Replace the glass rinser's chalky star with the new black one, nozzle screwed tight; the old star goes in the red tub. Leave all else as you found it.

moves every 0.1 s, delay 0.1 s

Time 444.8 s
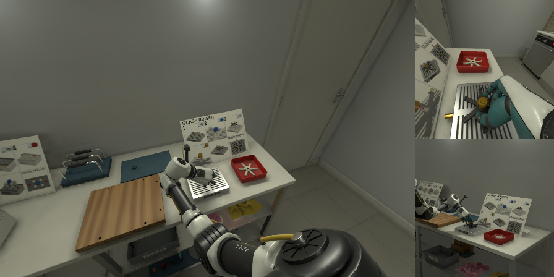C536 R497660383498587549600500503023t515521624i515574625m506545568r490541560l478540554e509633286 E464536

R503497500500468499500m500499505l501499504
R500497500l501499504
R498498500501498500500r500500502
R498499499
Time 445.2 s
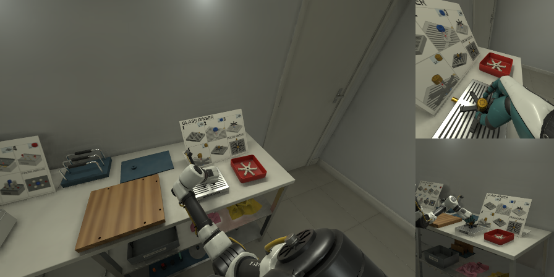C536 R497659383481587544592500540022t515521624i515573625m506543574r490541564l479539559e516636281 E464536

Rr500499501
Rr500499501
hold
R501499499
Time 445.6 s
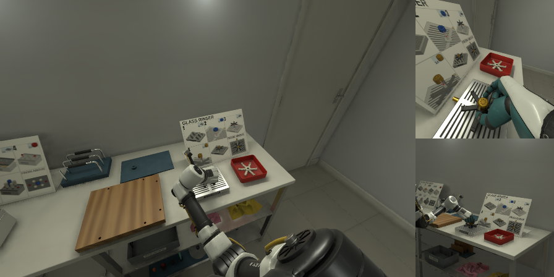C536 R497659383481587545592500540022t515521624i515573625m506543574r490541565l479539559e517636281 E464536

R501499500
R501499500
hold
hold
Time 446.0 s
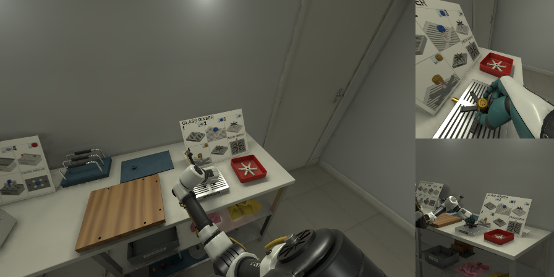C536 R497659383481587545592500540022t515521624i515573625m506543574r490540566l479539559e517636281 E464536

Rt500503500i500497500
Rt500504500i500496500
Rt500504500i500496500
Rt500504500i500496500
Rt500503500i500496500
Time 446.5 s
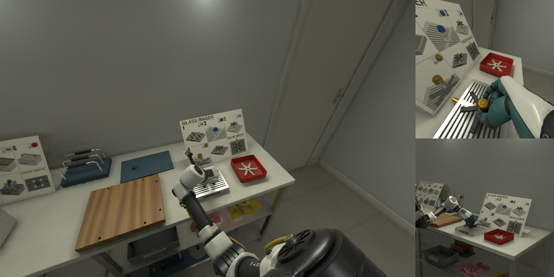C536 R497659383481587545592500540017t515525624i515569625m507543574r490540566l479539559e517636281 E464536

Rt500503500i500496500
Rt500503500i500496500
Rt500501500i500498500
Rt500510497i501489497m500500499r500500499l500501499
Rt501520494i503480493m500500497r500500497l501500497
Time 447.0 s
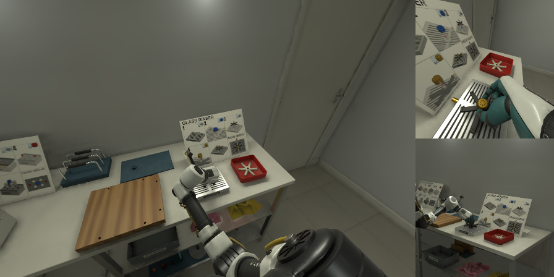C536 R497659383481587545592500540012t515527624i515566625m507543574r490540566l479539559e517636281 E464536

R500499498500501500500t502524492i504476491
R499498498500510500500m500500497r500500497l501500497
R497498498501522500500t502524492i504476491m500500497r500500497l501500497
R496498498502531500500m500500497
R496498498501534500500m500500497r500500497l500500498
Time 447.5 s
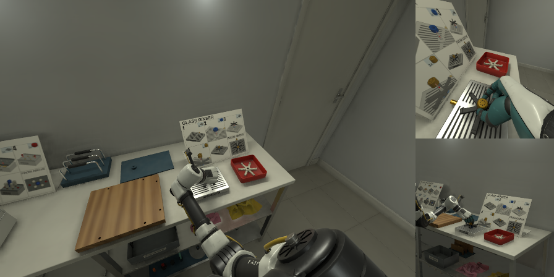C536 R497659383487587547596500527010t514529624i516564625m507544570r490540562l479539556e513635283 E464536

R496499498500534500500
R496499498500534500500t505524492m500500497r500501497l500501498
R496499498500534500500
R496499499500533500500m500500497
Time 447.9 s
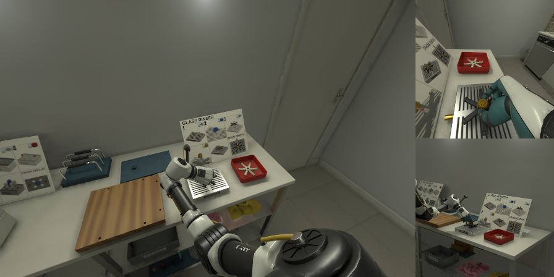C536 R497659383509586550598500483010t512529623i515565625m507544567r490540559l479539553e503627293 E464536

R497499499500524500500t507523492r499501498l500501499
hold
R499499497t510522493m500501498
R499499497499501501500r500502499l500501499
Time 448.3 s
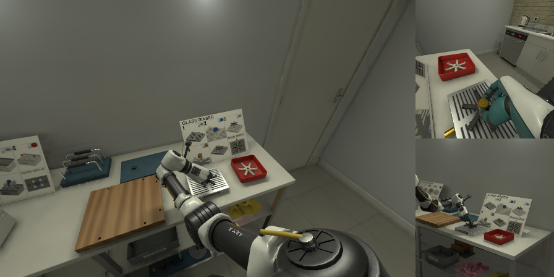C536 R497659383525586545588500452009t510531623i515565625m507544564r490541557l479541552e496617303 E464536

hold
hold
R500498499500500500500
Rt511522493
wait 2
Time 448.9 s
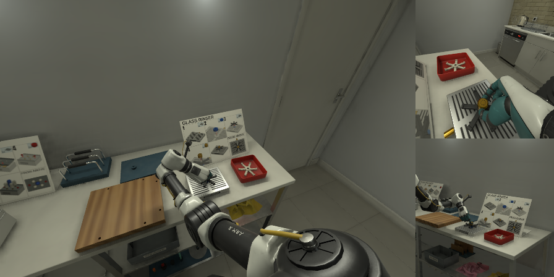C536 R497659383524586544588500452010t511530623i515565625m507545562r490543556l478542551e496617303 E464536

R499498498500500500500t508516495i502482494
R499499497t502505499i500495499
R499499497500499500500t500499500i500501500
Rt500497500i500503500
R500498498t500494500i500505500m500500501
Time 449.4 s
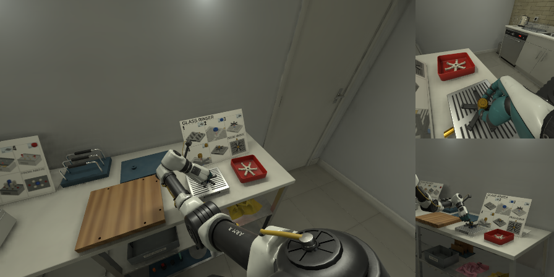C536 R497659383524587544588500453012t511529623i515567626m507545562r490543556l478542551e496618302 E464536

R500496499500500500500t502480500i500518499m500499505r500499502l500499501
R500490499500497500500t503476501i500522499m500498507r500498506l501498505
R501483499500492500500t503482501i500517500m500498508r500498504l500498504
R506475497500484499500i500507500m499500506r500497504l501498504
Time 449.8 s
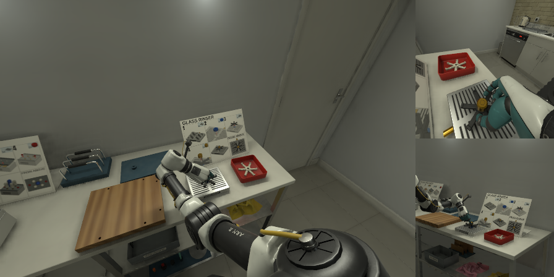C536 R497658383523587544589500454035t513513624i515583625m507543567r490542558l478541552e497618302 E464536

R514469496500477498500t501498500m499501505r500499505l500499505
R525470493500471496500i500499500
R533474492499468494500
R538477492499466493500r500500502
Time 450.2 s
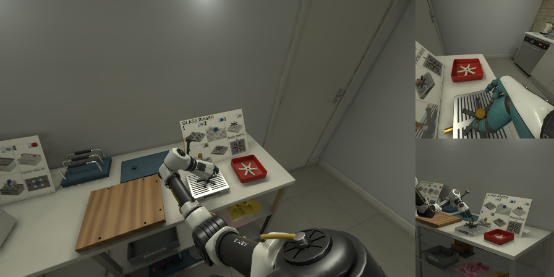C536 R501648382511587549598498481047t515504624i515590625m506543574r490540564l478539558e504627294 E464536

R539477493500465493500r500500501
R537477492500466493500
R535478492500468493500
R530480493500473494500
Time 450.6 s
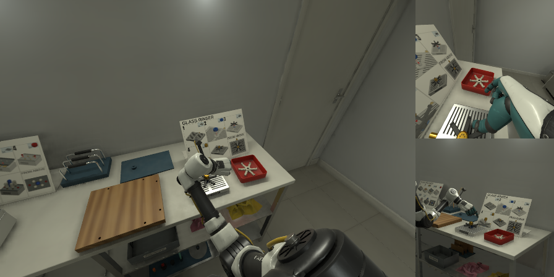C536 R515640380496587550596489526047t515504624i515589626m506544574r490540566l478539559e525636285 E464536

R523484495500478495500
R512490497500487497500
R504495498
R499498499500499500500
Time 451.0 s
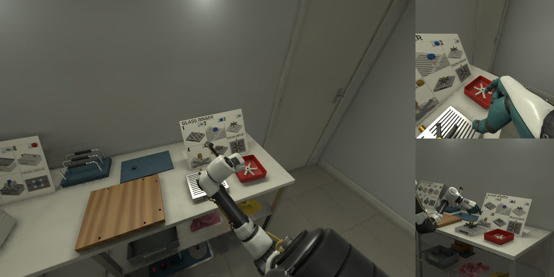C536 R524634378487587547582484554047t515504624i515589626m506544574r490540566l478539559e547636283 E464536

hold
hold
hold
hold
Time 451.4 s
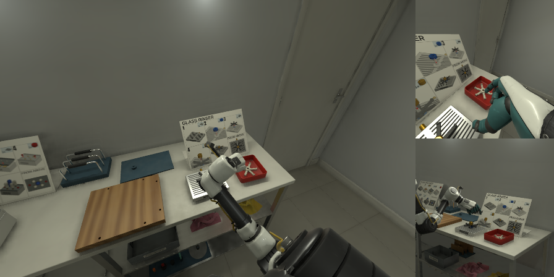C536 R524634378486587547582484555047t515504624i515589626m506544574r490540566l478539559e548636283 E464536

hold
R498498500
hold
hold
hold
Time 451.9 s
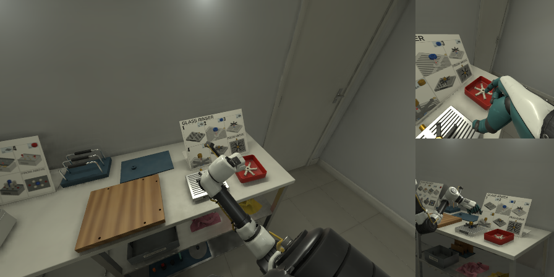C536 R524634378487587547582484554047t515504624i515589626m506544574r490540566l478539559e548636283 E464536

R499499499
hold
hold
hold
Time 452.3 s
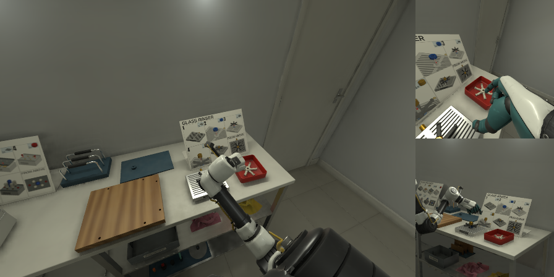C536 R524634378487587547582484554047t515504624i515589626m506544574r490540566l478539559e547636283 E464536

hold
hold
hold
hold
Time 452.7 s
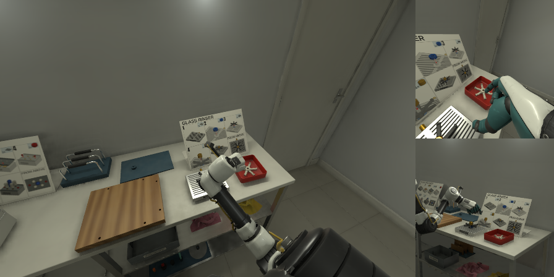C536 R524634378487587547582484554047t515504624i515589626m506544574r490540566l478539559e547636283 E464536

done
